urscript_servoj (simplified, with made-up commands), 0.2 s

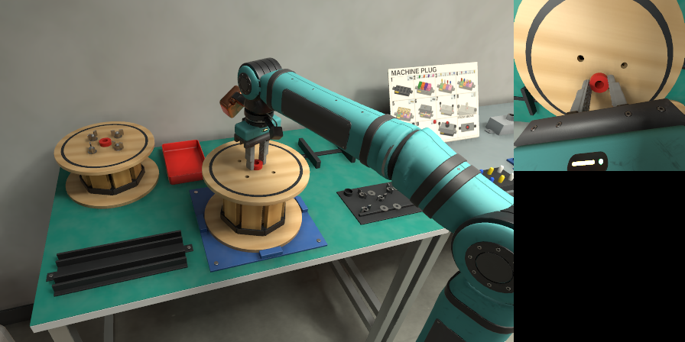R joints 1 -4 95 0 89 -3, 617 -7 196, 0 0 -100, -4 100 0, 31. Camera 38 474 728, 61 -51 -60, -61 -79 5
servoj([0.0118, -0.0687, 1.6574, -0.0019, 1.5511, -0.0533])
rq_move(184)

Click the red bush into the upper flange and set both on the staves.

servoj([0.0110, -0.0691, 1.6616, -0.0004, 1.5460, -0.0525])
rq_move(205)
